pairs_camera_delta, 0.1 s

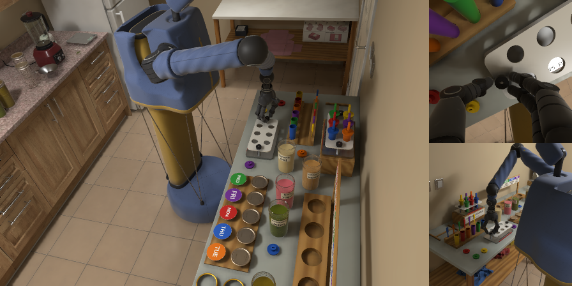R 300 -150 2050, 11 73 67, -77 49 -41, 30, tips 0 -27 177, 15 25 178, -15 26 178. Base. Camera 1397, -11 -73 -68

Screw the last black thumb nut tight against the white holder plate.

position x=-1 y=+0 z=+0 rotation rx=-2.3 ry=-18.3 rz=-16.5 grip=+1 thumb thumb_x=+0 thumb_y=+1 thumb_z=+0 index index_x=+0 index_y=-1 index_z=+0 middle middle_x=+0 middle_y=+0 middle_z=+0 | base forward=+0 left=+0 turn_left=+0.0
